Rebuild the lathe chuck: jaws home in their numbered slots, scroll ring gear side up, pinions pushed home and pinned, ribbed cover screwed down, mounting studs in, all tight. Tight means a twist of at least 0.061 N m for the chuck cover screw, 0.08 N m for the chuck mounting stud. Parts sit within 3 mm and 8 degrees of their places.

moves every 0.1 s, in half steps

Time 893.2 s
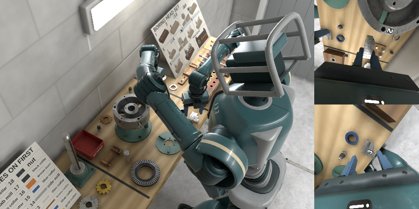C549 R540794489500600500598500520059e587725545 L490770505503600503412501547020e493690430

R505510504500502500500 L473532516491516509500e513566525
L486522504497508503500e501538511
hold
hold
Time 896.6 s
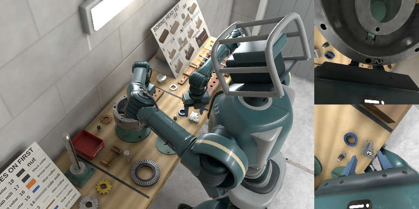C549 R540795489500600500598500520059e588726545 L481786496500600500414500551030e485706426

L506498508492500504500
L509498516489500507500
L513498519489500507500
L511496516489500507500
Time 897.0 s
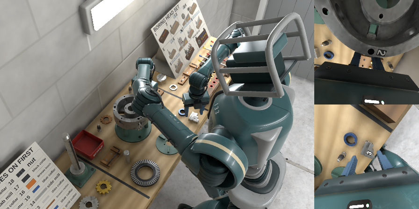C549 R540795489500600500598500520059e588726545 L483786499496600493414500551030e491708431

L505496510
hold
L500500500
L502500501500500500470
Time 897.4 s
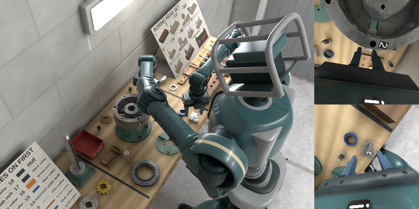C549 R540795489500600500598500520059e588726545 L484786500495599490414500551030e494709434

L500500500
hold
hold
hold
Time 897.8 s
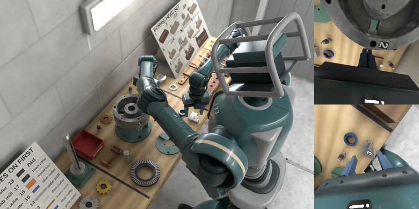C549 R540795489500600500598500520059e588726545 L484786500494599490414500551003e494709434

hold
hold
L496500492
L492500487
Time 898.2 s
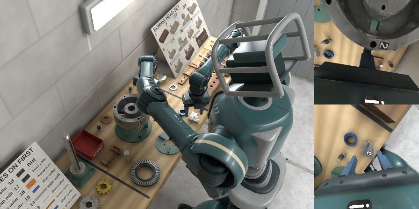C549 R540795489500600500598500520059e588726545 L483786499494599490414500551000e493708433

L489498484
L489500482
L491500482
L492500487
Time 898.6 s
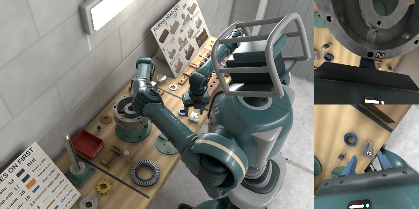C549 R540795489500600500598500520059e588726545 L481785496494599490414500551000e489706430

L494500492
hold
hold
hold
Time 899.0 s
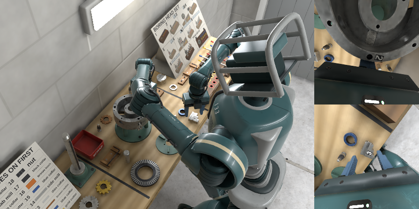C549 R540795489500600500598500520059e588726545 L481785495495599491414500551000e489706429

R500514500500496500500 L504500508
R500528500500494500500 L508500515
R499534502 L510500514
R502536501500498500500
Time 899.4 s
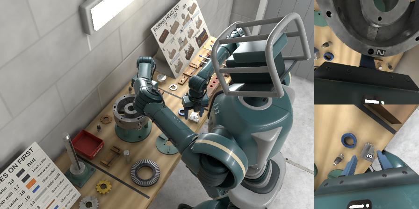C549 R540800489500600500597500522059e588728545 L482785497495599490414500551000e491707431

R500532500
R501524498
R500514500
hold
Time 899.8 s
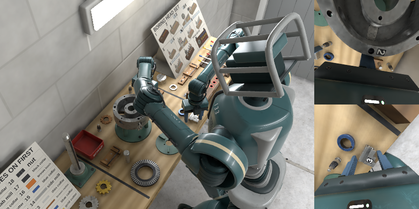C549 R540805489500600500597500523059e588731544 L482785497494599490414500551000e491707432

R500500500
R500500500500500500460
R500500500500500500460
R500500500500500500460
R500500500500500500460
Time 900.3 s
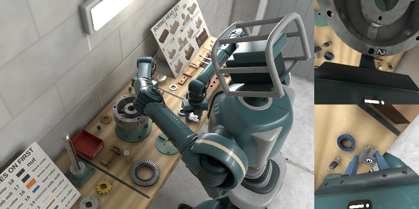C549 R540805489500600500597500523048e588731544 L482785497494599490414500551000e491707432

R500500500500500500490
R500500500500500500490
R500500500500500500490
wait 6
L498502499
hold
hold
hold
